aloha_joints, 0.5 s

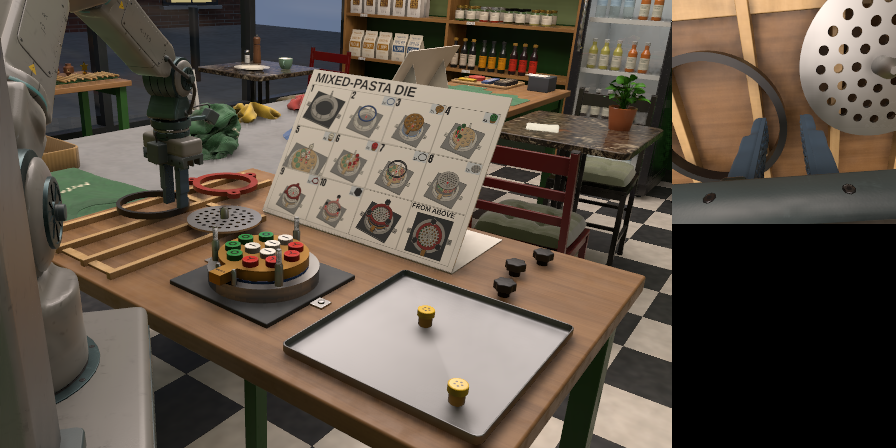R joints 4 49 -23 84 23 52 20, 623 -189 44, 1 0 -100, -81 -59 -1, 27. Torso joints 541. Base. Camera -528 -142 437, 89 -28 -36, -29 -96 3
[0.067, 0.850, -0.409, 1.468, 0.395, 0.900, 0.342, 0.25, 0.541, 0.000, 0.000, 0.000]

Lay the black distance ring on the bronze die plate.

[0.072, 0.871, -0.401, 1.468, 0.402, 0.878, 0.338, 0.00, 0.541, 0.000, 0.000, 0.000]
